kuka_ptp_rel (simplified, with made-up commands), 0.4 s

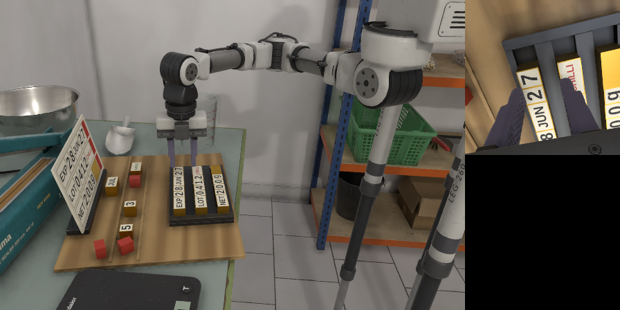R joints 72 86 -88 118 88 -94 -44, 658 -97 73, -1 1 -100, -100 1 1, 38. Torso joints 663. Base. Camera 669 707 521, -14 -87 -47, -99 14 3

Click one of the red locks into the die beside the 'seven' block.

PTP_REL {A1 -11.50, A2 0.61, A3 0.20, A4 -19.34, A5 -0.22, A6 1.18, A7 -7.83}
SET_torso({t1 -2.6})
